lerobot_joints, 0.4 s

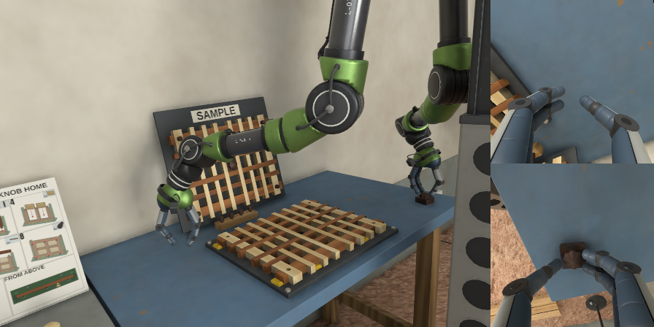R joints 51 -19 89 -22 -105 -32, 156 -375 45, -1 0 -100, 95 -30 -1, 29, tips 0 -23 145, 12 23 146, -12 22 147. L joints 21 2 77 -24 -45 -141, 484 410 88, 0 0 -100, 67 74 0, 21, tips 0 20 145, 12 -19 147, -12 -19 146. Torso joints 824. Base. Camera -251 863 494, 70 -67 -25, -70 -70 -8
{"right_j1.pos": 50.6, "right_j2.pos": -18.5, "right_j3.pos": 88.9, "right_j4.pos": -21.6, "right_j5.pos": -104.6, "right_j6.pos": -32.2, "right_grip.pos": 23, "right_thumb_x.pos": 0.0, "right_thumb_y.pos": -23.1, "right_thumb_z.pos": 145.3, "right_index_x.pos": 11.5, "right_index_y.pos": 23.1, "right_index_z.pos": 146.2, "right_middle_x.pos": -11.5, "right_middle_y.pos": 22.1, "right_middle_z.pos": 146.7, "left_j1.pos": 21.1, "left_j2.pos": 2.0, "left_j3.pos": 77.2, "left_j4.pos": -24.2, "left_j5.pos": -44.8, "left_j6.pos": -141.0, "left_grip.pos": 17, "left_thumb_x.pos": 0.0, "left_thumb_y.pos": 19.6, "left_thumb_z.pos": 145.0, "left_index_x.pos": 11.5, "left_index_y.pos": -19.0, "left_index_z.pos": 146.7, "left_middle_x.pos": -11.5, "left_middle_y.pos": -18.8, "left_middle_z.pos": 146.2, "t1.pos": 824.2, "forward.pos": 0.0, "left.pos": 0.0, "turn_left.pos": 0.0}

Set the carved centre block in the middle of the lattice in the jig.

{"right_j1.pos": 50.6, "right_j2.pos": -17.9, "right_j3.pos": 86.7, "right_j4.pos": -21.5, "right_j5.pos": -103.0, "right_j6.pos": -31.6, "right_grip.pos": 8, "right_thumb_x.pos": 0.0, "right_thumb_y.pos": -11.8, "right_thumb_z.pos": 141.9, "right_index_x.pos": 11.5, "right_index_y.pos": 14.9, "right_index_z.pos": 144.6, "right_middle_x.pos": -11.5, "right_middle_y.pos": 12.6, "right_middle_z.pos": 144.2, "left_j1.pos": 21.1, "left_j2.pos": 2.0, "left_j3.pos": 77.2, "left_j4.pos": -24.2, "left_j5.pos": -44.8, "left_j6.pos": -141.0, "left_grip.pos": 17, "left_thumb_x.pos": 0.0, "left_thumb_y.pos": 19.7, "left_thumb_z.pos": 145.0, "left_index_x.pos": 11.5, "left_index_y.pos": -18.3, "left_index_z.pos": 146.6, "left_middle_x.pos": -11.5, "left_middle_y.pos": -18.3, "left_middle_z.pos": 146.1, "t1.pos": 824.3, "forward.pos": 0.0, "left.pos": 0.0, "turn_left.pos": 0.0}
